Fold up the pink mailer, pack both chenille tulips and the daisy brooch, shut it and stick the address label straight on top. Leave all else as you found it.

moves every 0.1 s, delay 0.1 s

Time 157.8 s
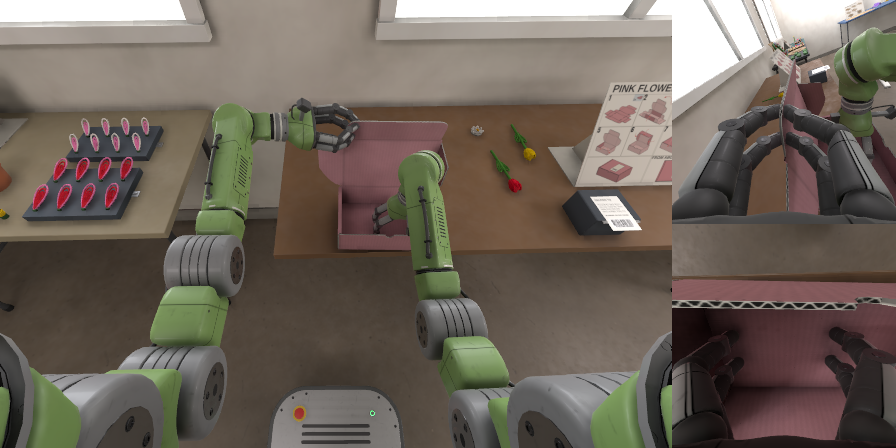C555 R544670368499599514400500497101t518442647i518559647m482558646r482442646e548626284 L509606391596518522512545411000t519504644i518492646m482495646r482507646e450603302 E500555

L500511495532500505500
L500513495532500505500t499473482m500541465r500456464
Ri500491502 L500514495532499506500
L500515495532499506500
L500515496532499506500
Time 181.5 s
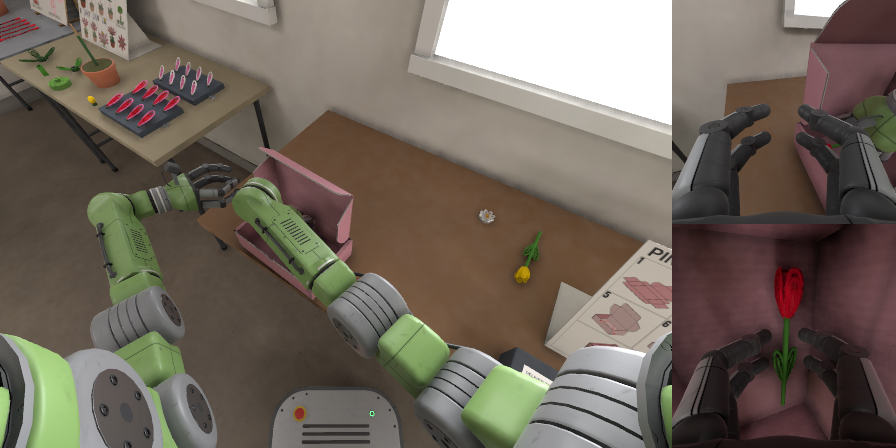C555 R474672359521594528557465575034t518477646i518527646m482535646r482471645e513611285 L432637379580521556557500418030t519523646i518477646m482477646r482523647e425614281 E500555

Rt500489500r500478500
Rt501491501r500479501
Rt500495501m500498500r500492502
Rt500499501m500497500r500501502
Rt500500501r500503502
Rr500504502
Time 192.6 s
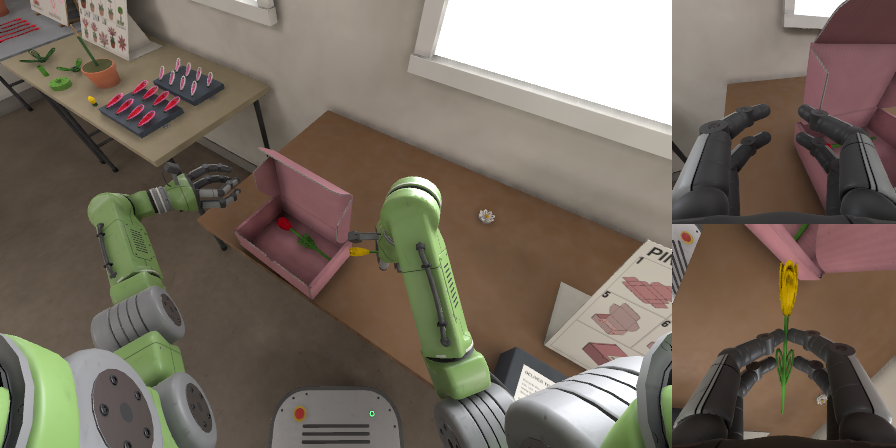C555 R527643329503596527499473596000t518495645i518510645m482518645r482483645e548617248 L432637380580521556557500418030t519523646i518477646m482477646r482523647e425614281 E500555

R446501463500515508500e503501492
R445501468500515508500e500497497
R444501486500516507500e488495512
R444501507500517507500e473496527
R448502528500517506500e463496536
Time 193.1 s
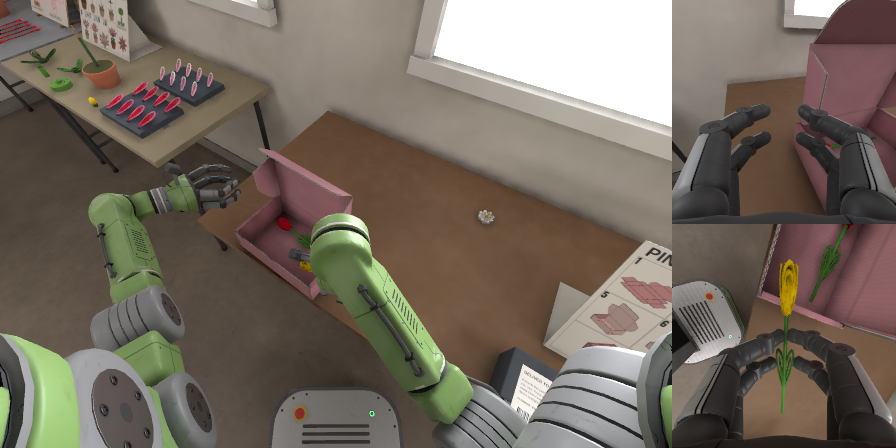C555 R501644316500596528525473593000t518495645i518510645m482518645r482483645e548617246 L432638380580521556557500418030t519523646i518477646m482477646r482523647e425615282 E500555

R454502542500515505500e459493541
R458501549500515505500e459490543
R460500550500515505500e460489544 Le500500500
R460500550501514505500
R463500547501513504500
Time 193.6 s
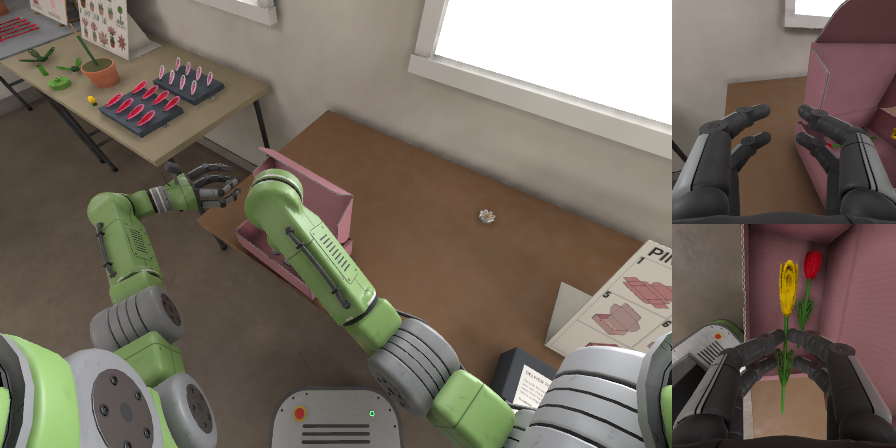C555 R476645338501596526554477581000t518495645i518510645m482518644r482483645e527611267 L432637379580521556557500418030t519523646i518477646m482477646r482523647e425614281 E500555

R476499530501509503500
R491498512
R500499500502500502500
hold
hold
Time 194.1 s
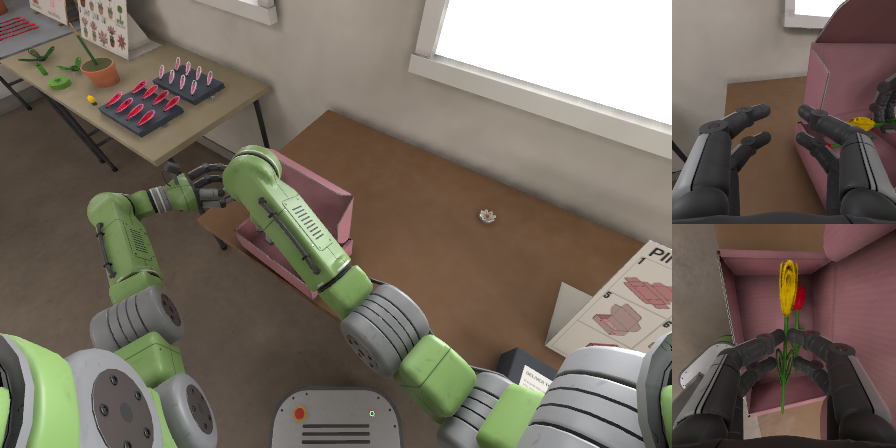C555 R468645349500596527563479575000t518495645i518510645m482518644r482483645e518606278 L433637379580521556557500418030t519523646i518477646m482477646r482523647e426614281 E500555

R502516503496500497500
R504533507492500493500
R506541509490500492500
R506538508492500494500
R507536506495500497500
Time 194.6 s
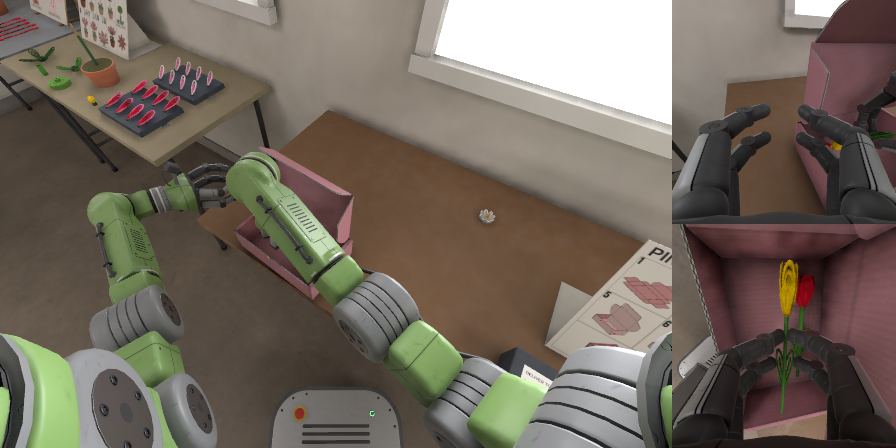C555 R469656351508598518561481577000t518495645i518510645m482518644r482483645e515606282 L432637379580521556557500418030t519523646i518477646m482477646r482523647e425614281 E500555

R506533504
R504526502
R503520501501500500500
R501511500
hold
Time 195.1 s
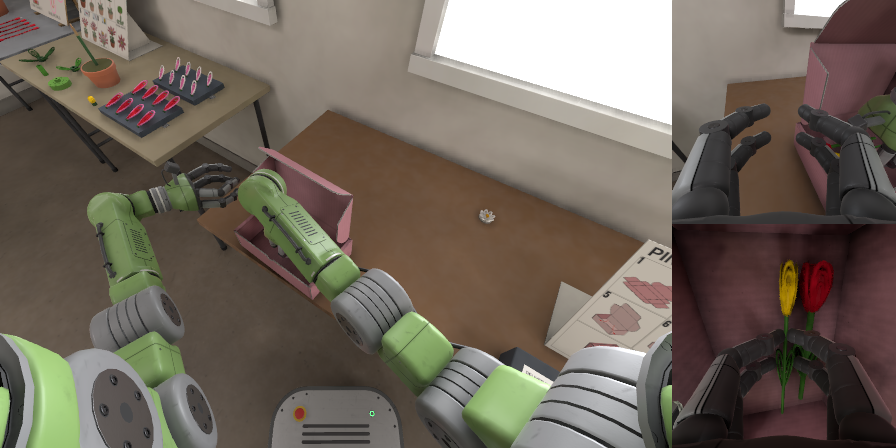C555 R471672353511598514561482578000t518495645i518510645m482517644r482483645e514609286 L432637379580521556557500418030t519523646i518477646m482477646r482523647e425614281 E500555

hold
hold
Rm500496499
hold
hold
R502499498
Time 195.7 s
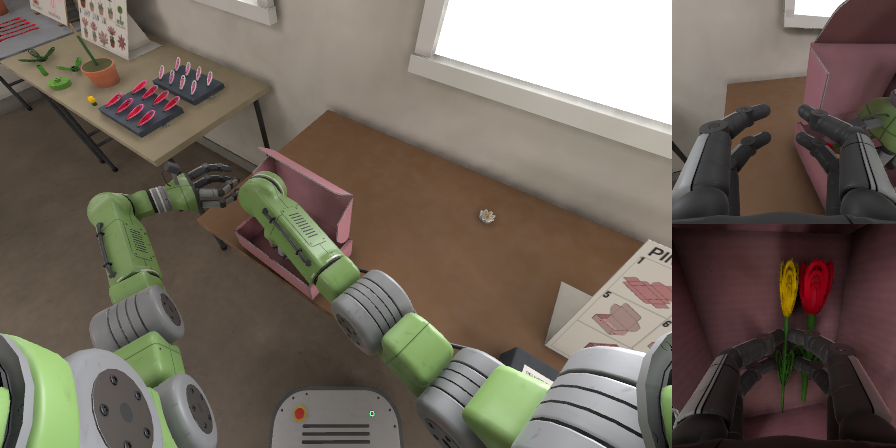C555 R471672353511598514561482578000t518495645i518510645m482518644r482483645e514610285 L433637379580521556557500418030t519523646i518477646m482477646r482523647e425614281 E500555

hold
hold
hold
hold
Rt500504498i500492496m500498499r500503499
Rt500499500i500499500m500499500r500501500
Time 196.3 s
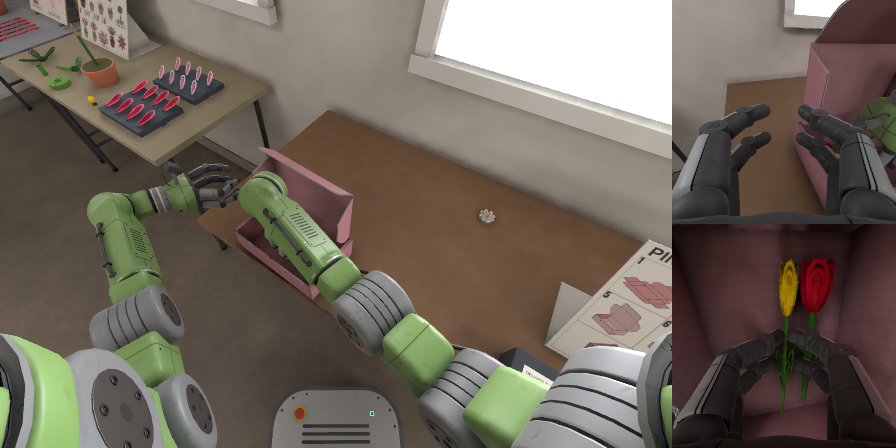C555 R471672353511598514561482578000t518495645i518510645m482518645r482483645e514610285 L433637379580521556557500418030t519523646i518477646m482477646r482523647e425614281 E500555

Ri500501500m500501500r500499500
Rt500499500i500502500m500502500r500498500
Rt500498500i500502500m500503500r500498500
Rt500497500i500502500m500503500r500498500
Rt500485500i500510500m500511501r500491500
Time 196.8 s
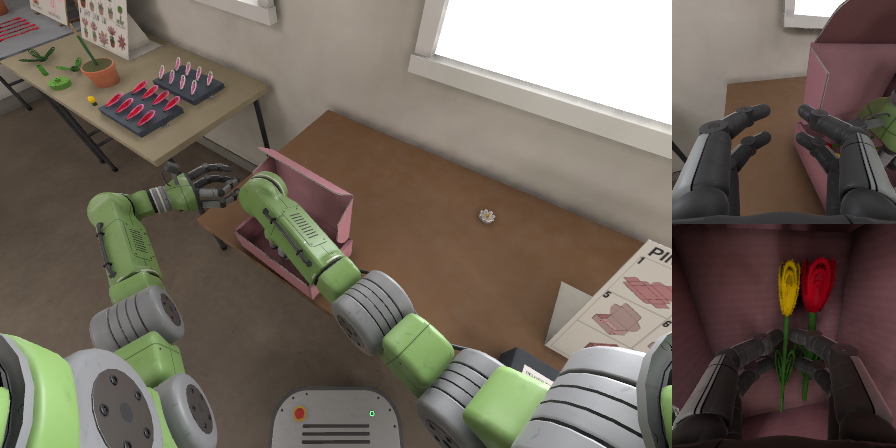C555 R471672353511598514560482578005t518492645i518513646m482520645r482480646e514610285 L433637379580521556557500418030t519523646i518477646m482477646r482523647e425614281 E500555

Rt500480501i500515501m500520502r500485501
Rt500481501i500516501m500525501r500485501
Rm500524501r500491501
Rt500495500i500506500m500511500
Rt500498500m500498500
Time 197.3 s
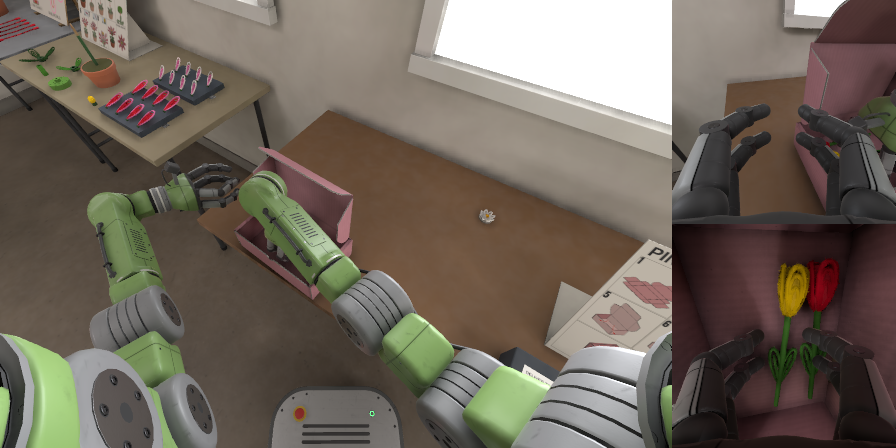C555 R471672353511598514560482578043t518470646i518529647m482545646r482468646e514610285 L433637379580521556557500418030t519523646i518477646m482477646r482523647e425614281 E500555

Rm500491500r500495500
Rm500490500
Rm500497500r500500501
R500500499500500500500m500495500r500502501
hold
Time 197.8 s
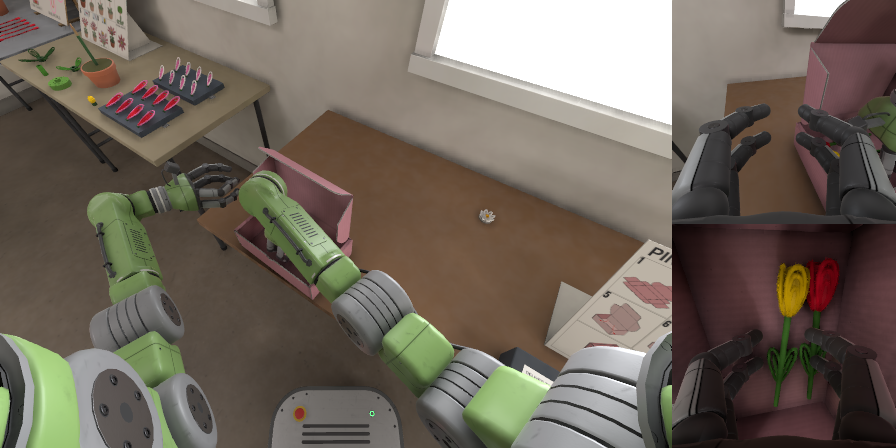C555 R471672353511598514560482578046t518469646i518531646m482539646r482466646e514610285 L432637379580521556557500418030t519523646i518477646m482477646r482523647e425614281 E500555

Rm500495500
Rm500495500
R501492499t500505499i500492498m500492499r500508498
R500478498502500501500t500499500i500501500m500496500r500501500
R498461495505500504500
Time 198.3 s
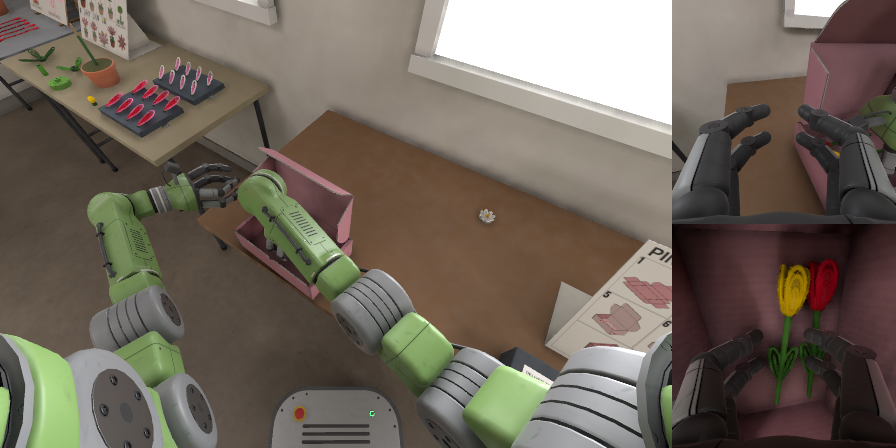C555 R471670353511598514560483578041t518471646i518528646m482531646r482471646e514609285 L433637379580521556557500418030t519523646i518477646m482477646r482523647e425614281 E500555

R496449490508500506500t500497501i500504501m500501501e508498485
R499447481509502507500e512501478
R508453471508505507500e518504473
R521467462506509507500
R532484455503512505500
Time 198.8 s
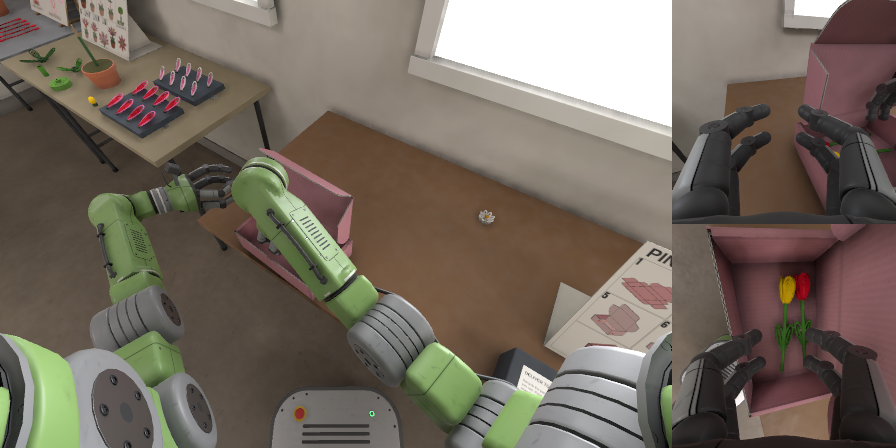C555 R472648345500596527566479572047t518468647i518531646m482531647r482469646e520610275 L433638379581521556557500418030t519523646i518477646m482477646r482523647e425614281 E500555

R539495450500514504500
R541499448499515504500e538508457
R543499451499516504500t500498500i500503500m500503500r500497500e539509458
R546499455499517504500
R550499475499518503500t500498500
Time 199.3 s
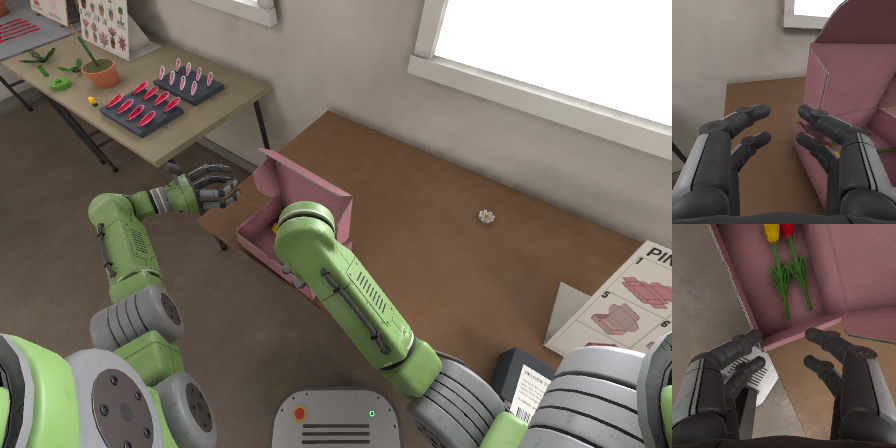C555 R491644320498595530584485553049t518468647i518532646m482532647r482468646e540615254 L432638379581521556557500418030t519523646i518477646m482477646r482523647e425614281 E500555

R552500503498519502500m500501500
R551501528498518502500
R547501542498516502500
R546500546499515501500t500497500i500502500m500502500r500497500
R547500546499515501500
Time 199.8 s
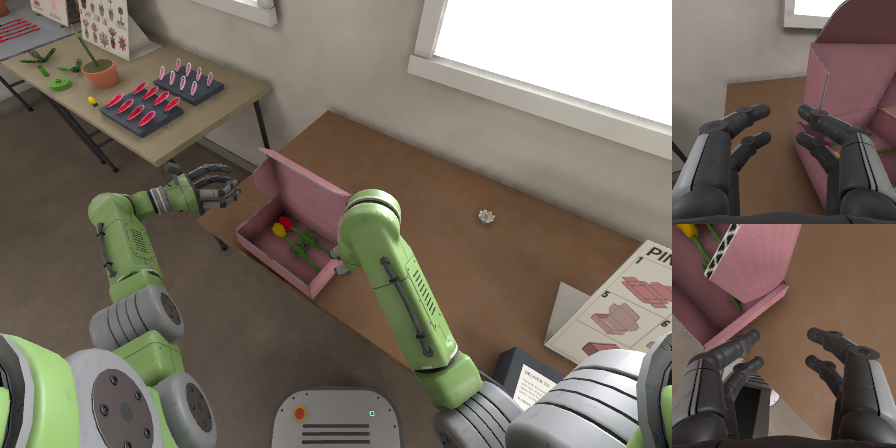C555 R516644329502596527596491526052t518466647i518534646m482534647r482466646e548614247 L432638380580521556557500418030t519523646i518477646m482477646r482523647e425614282 E500555

R550502541499516502500i500502500m500502500
R554504536499516502500
R557505531499515502500
R559506528498515502500
R560507526498515502500t500498500i500503500m500503500r500498500
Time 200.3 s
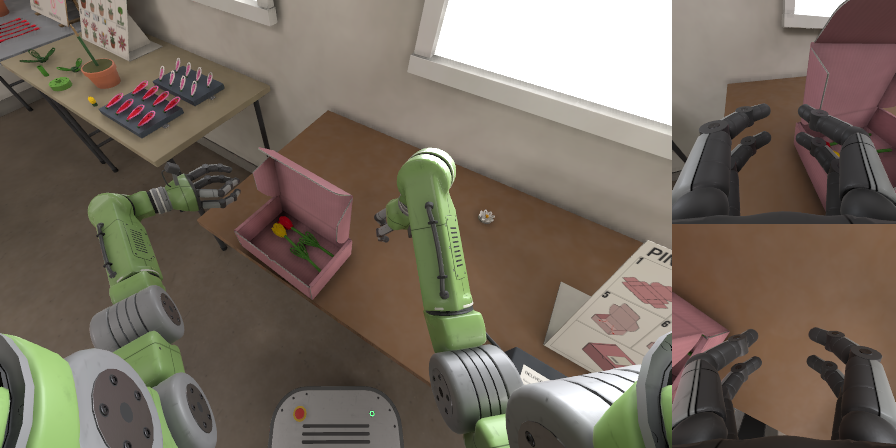C555 R542646348504597523600496500056t518464647i518536646m482536647r482464646e547612260 L432638379580521556557500418030t519523646i518477646m482477646r482523647e425614281 E500555

R560507526498515502500
R560507526499515501500i500502500
R561507526498515501500m500501500
R561507525498515502500
R561506526498515502500
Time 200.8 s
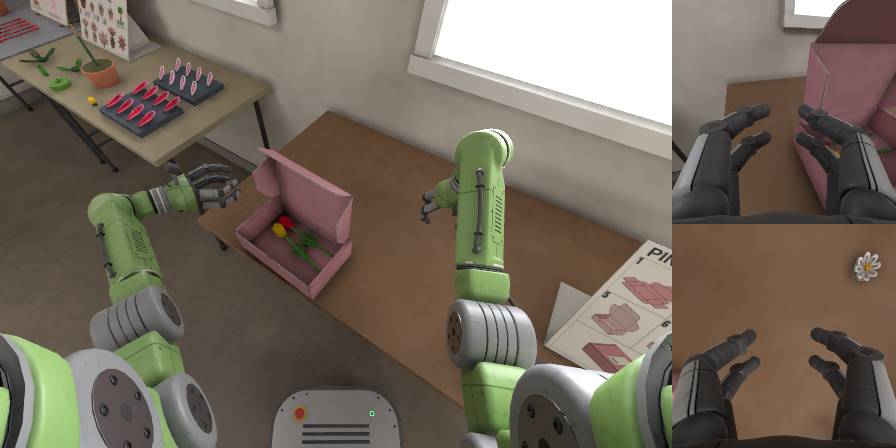C555 R572650361505599516597499474060t518462647i518538646m482538647r482462646e555609276 L432638379580521556557500418030t519523646i518477646m482477646r482523647e425614281 E500555

R560507526499515502500t500497500i500503500m500503500r500497500
R560507525499515501500
R560507525499515501500
R560506526498515502500
R548504520499512501500
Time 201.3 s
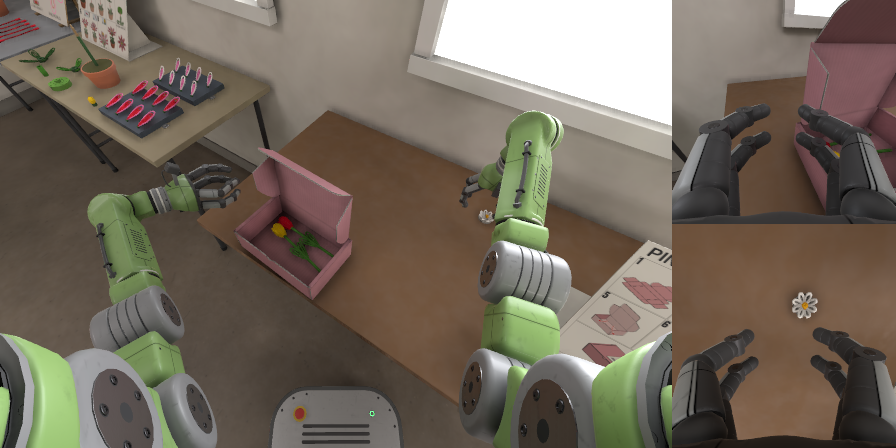C555 R602654374504599510586501450065t518459647i518540646m482541647r482460646e569601294 L432638379580521556557500418030t519523646i518477646m482477646r482523647e425614281 E500555

R525501509
R507499501
hold
hold
hold
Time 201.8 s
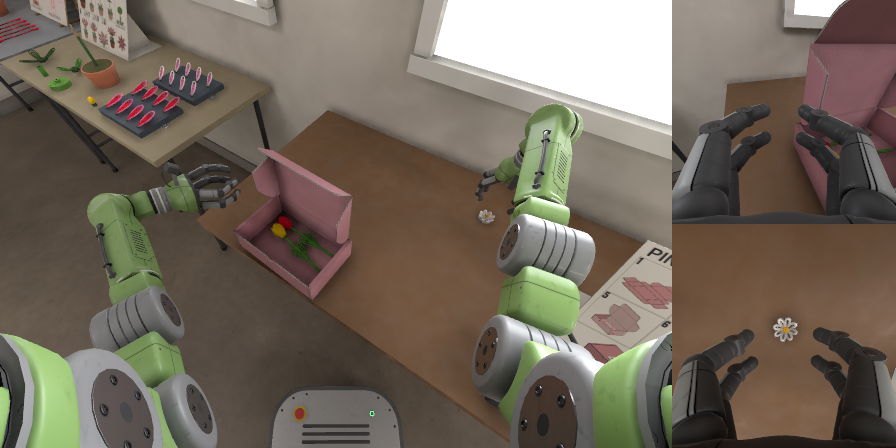C555 R612655378505600509582501443066t518459647i518541646m482541647r482460646e577595302 L432638379580521556557500418030t519523646i518477646m482477646r482523647e425614281 E500555

R500501500
R499501501
hold
Re502516504
hold
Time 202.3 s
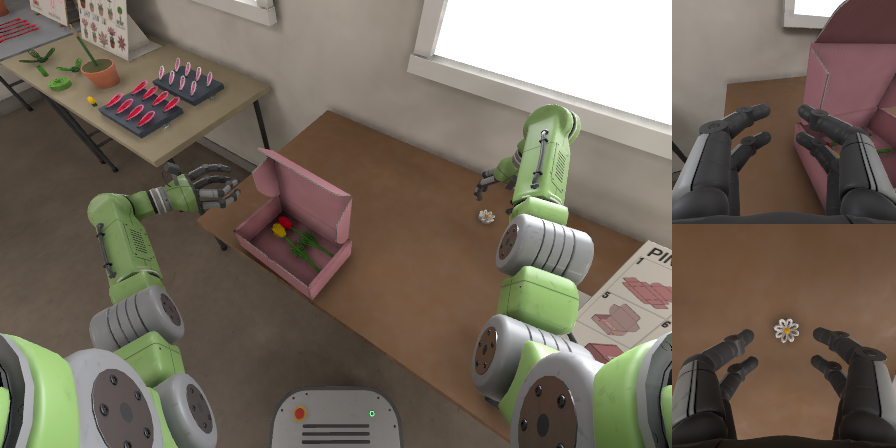C555 R611655378505599509582501443066t518459647i518541646m482541647r482460646e576595302 L432638379580521556557500418030t519523646i518477646m482477646r482523647e425614281 E500555

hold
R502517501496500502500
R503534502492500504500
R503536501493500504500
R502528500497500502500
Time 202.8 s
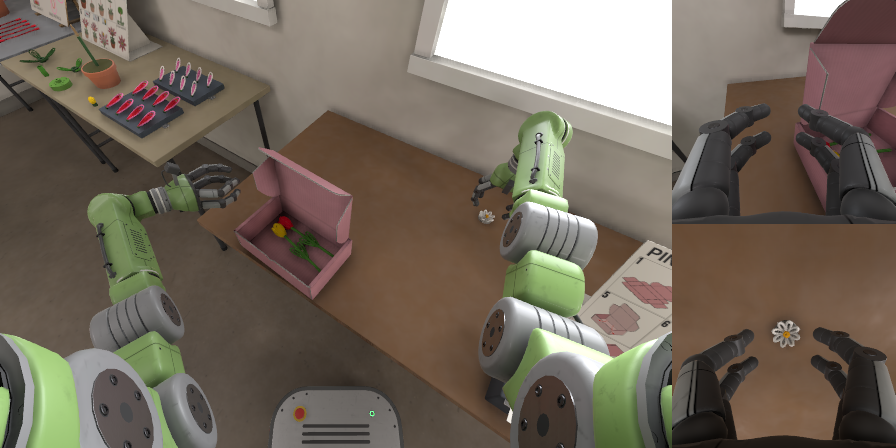C555 R612664379501600502582500443066t518459647i518541646m482541647r482460646e579593307 L432638379580521556557500418030t519523646i518477646m482477646r482523647e425614281 E500555

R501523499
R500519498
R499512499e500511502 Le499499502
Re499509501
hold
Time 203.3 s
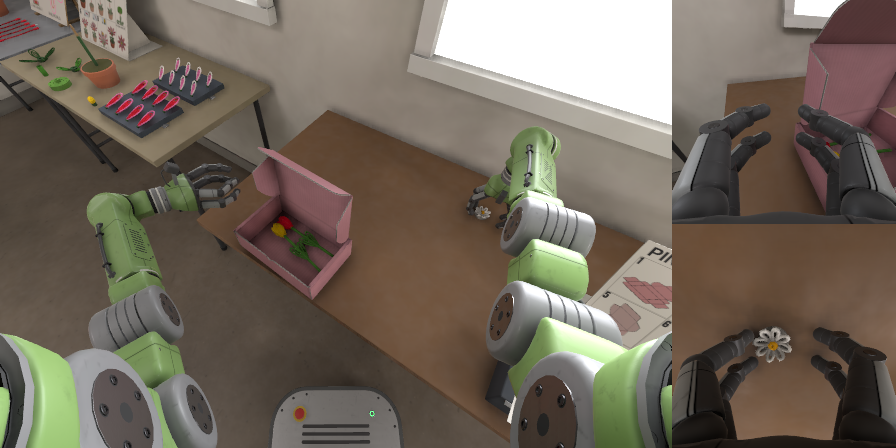C555 R612673379500600500582500443066t518459647i518541646m482541647r482460646e581594310 L432637379580521556557500418030t519523646i518477646m482477646r482523647e425613281 E500555

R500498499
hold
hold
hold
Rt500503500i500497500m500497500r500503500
